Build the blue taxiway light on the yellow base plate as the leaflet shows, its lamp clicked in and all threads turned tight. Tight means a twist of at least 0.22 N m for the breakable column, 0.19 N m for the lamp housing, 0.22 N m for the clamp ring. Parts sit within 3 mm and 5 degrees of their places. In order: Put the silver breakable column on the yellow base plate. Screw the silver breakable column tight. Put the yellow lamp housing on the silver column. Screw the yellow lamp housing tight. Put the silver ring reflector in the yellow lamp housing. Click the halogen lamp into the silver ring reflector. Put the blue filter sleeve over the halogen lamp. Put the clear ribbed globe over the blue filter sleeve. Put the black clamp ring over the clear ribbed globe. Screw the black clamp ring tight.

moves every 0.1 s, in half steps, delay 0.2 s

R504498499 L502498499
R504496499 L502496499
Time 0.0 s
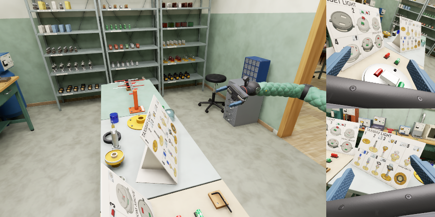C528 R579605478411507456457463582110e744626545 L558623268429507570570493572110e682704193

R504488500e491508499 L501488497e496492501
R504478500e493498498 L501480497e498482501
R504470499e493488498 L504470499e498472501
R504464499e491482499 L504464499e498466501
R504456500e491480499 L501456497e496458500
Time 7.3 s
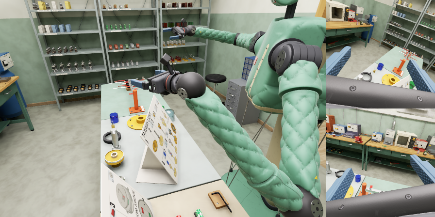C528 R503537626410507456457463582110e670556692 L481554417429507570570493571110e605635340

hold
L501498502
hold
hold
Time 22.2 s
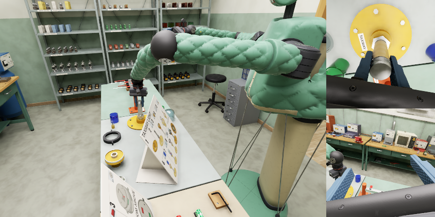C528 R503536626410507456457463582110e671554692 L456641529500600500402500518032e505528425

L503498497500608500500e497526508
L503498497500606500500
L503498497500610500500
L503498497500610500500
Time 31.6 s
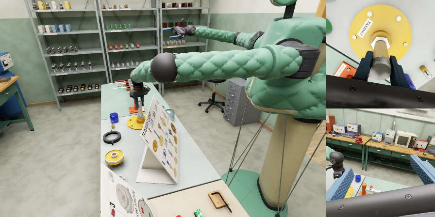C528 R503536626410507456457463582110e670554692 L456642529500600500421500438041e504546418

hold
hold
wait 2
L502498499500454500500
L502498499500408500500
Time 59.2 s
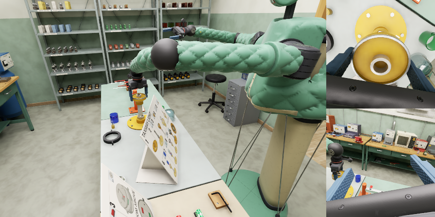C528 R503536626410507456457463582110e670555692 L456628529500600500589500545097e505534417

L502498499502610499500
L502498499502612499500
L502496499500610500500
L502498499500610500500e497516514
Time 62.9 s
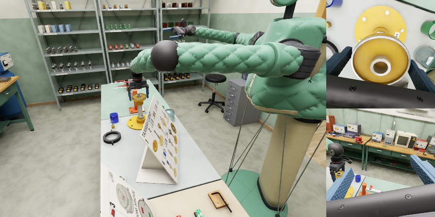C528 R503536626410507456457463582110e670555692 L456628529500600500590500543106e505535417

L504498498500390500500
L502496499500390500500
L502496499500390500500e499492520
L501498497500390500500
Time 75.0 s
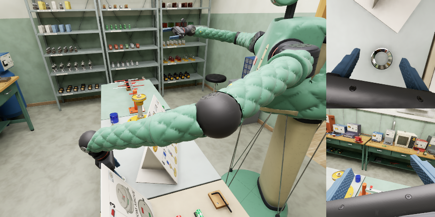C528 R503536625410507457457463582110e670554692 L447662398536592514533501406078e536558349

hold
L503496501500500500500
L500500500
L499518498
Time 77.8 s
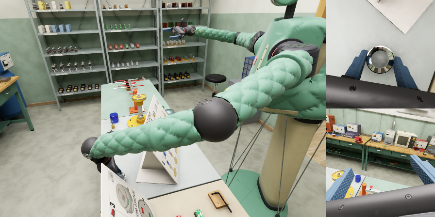C528 R503536625410507457457463582110e671554692 L448668402536592516541500409051e535561351

L506444595500462500500e491486510
L506446595502462499500e488486513
L507448597502462499500e485484517
L508448594502462499500e482480520
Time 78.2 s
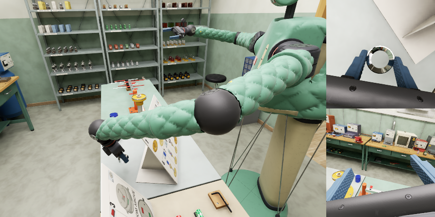C528 R503536626410507457457463582110e670555692 L449654424529592526567500426051e535554350

L508448594501462502500
L509448596501462502500
L509450596502464499500
L507450597502462499500e470480534
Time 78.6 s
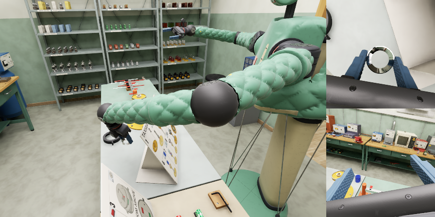C528 R503536626410507457457463582110e671553692 L450645442521592532584500445051e534550351

L506452595500462500500e472474537
L507452592500464500500e471474540
Re484540498 L507452592500464500500e469472547
L507452592501462502500e469468547
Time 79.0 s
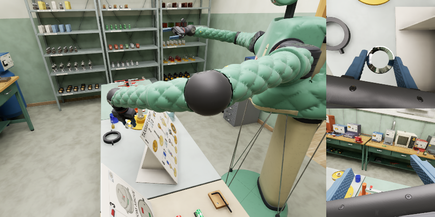C528 R503536626410507457457463582110e670554692 L452635463512592537596500471051e530544356

L508454594501462502500e466470555
L506454595502462499500e465464562
L506458595502464499500
L506458595500464500500
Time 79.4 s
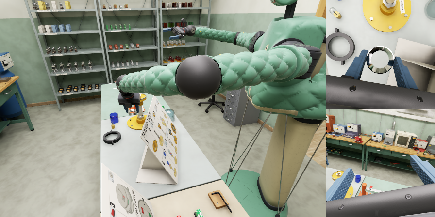C528 R503536626410507457457463582110e670554692 L453625484500592539600500498051e524536365

L509460596500462500500
L509464596501462502500e464460588
L509468598501462502500e464458599
L508482589500464500500e467468600
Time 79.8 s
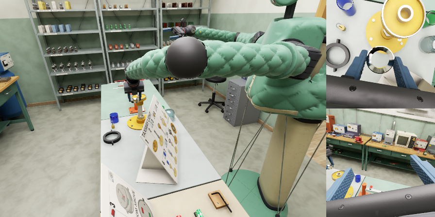C528 R503536626410507457457463582110e670555692 L454617505490592537597499526051e518527378

L507496581500468500500e471482594
L504514552500476500500e477498572
L502520525501484502500
L502512504
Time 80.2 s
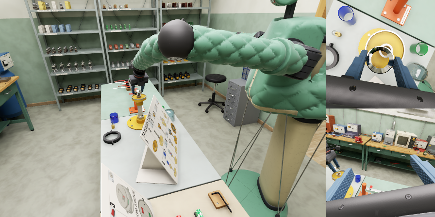C528 R503536626410507457457463582110e670554692 L456613526481592533586500551051e512518397

hold
L503496497
hold
L502498499
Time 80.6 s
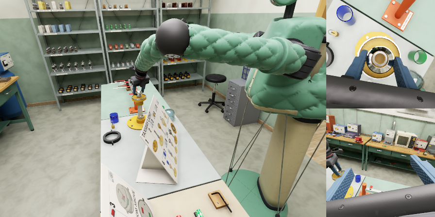C528 R503536626410507456457463582110e670554692 L455617529478592532582500557051e511518401

L502502499
L502506499
L504512498
L503516497
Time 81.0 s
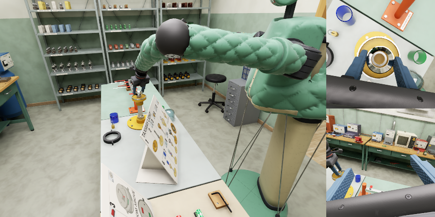C528 R503537626410507457457463582110e670554692 L456617530478592532583500556051e511518402

L503520497
L503524497
hold
hold
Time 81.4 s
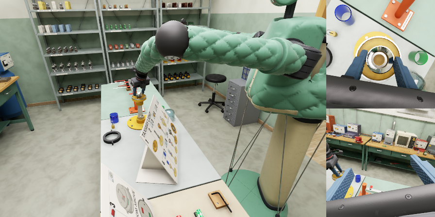C528 R504536626410507456457463582110e670554692 L456620530477592532583501556051e510519402

L502498499
hold
L501498497500498500511
hold
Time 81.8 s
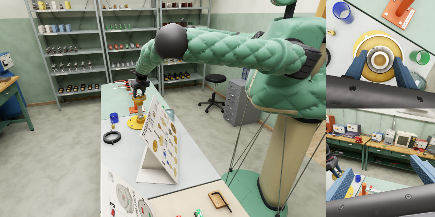C528 R503536626410507456457463582110e670554692 L456622530478592532583500557051e510521403

hold
hold
hold
hold
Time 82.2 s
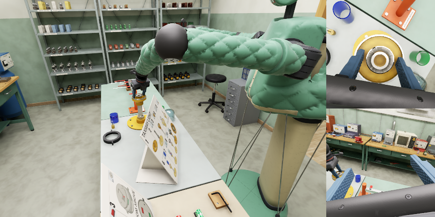C528 R503536626410507456457463582110e670554692 L456623530478592532582500557062e510521403

hold
hold
L503496497
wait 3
L494464502497500499500
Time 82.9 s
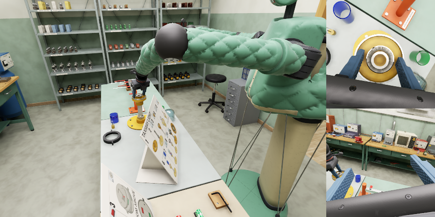C528 R503536626410507456457463582110e670554692 L456622530478592532582500557062e510521403

L482440509494500496500
L454456525491500495500e484502562
L426494536488500492500e475526592
L412526534487500490500e472550602
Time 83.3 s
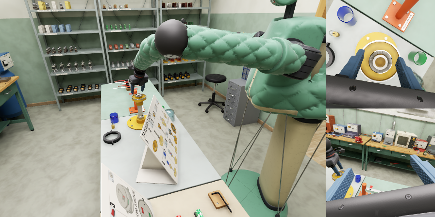C528 R504536626410507457457463582110e670554692 L452615531479593529582500557062e510518404

L410546517488500492484e474568595
L414560496488500492500e481574581
L423564475488500492500e484576573
L431568459488500492500e488578565
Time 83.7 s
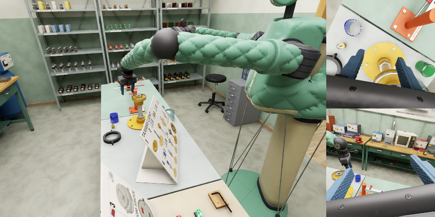C528 R503537626410507456457463582110e670555692 L434622538486597520582500557060e505526421

L440568449489500494500e491574558
L446572436487500494500
L457568431487500494500
L465568424486500493500
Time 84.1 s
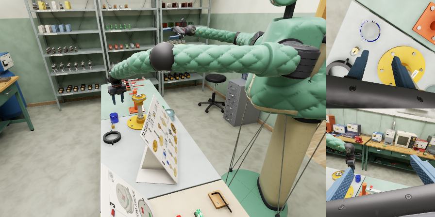C528 R503536626410507456457463582110e670554692 L419637529493599512582499557046e503539432

L473562427488500492500
L485548441491500495500
L495534461493500499500
L501516480
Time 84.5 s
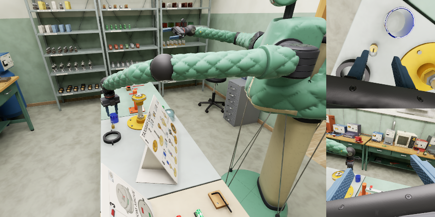C528 R503537626410507456457463582110e671554692 L411653513500600502582499557046e503552435

hold
hold
hold
L501518497
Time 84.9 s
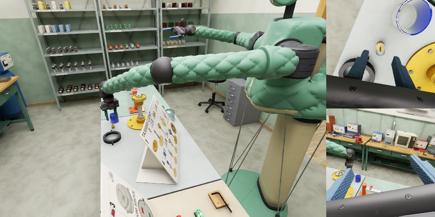C528 R503536626410507456457463582110e671554692 L411655511500600500582500557046e503553435

L501536497
L501544497
L501540497
L503532497
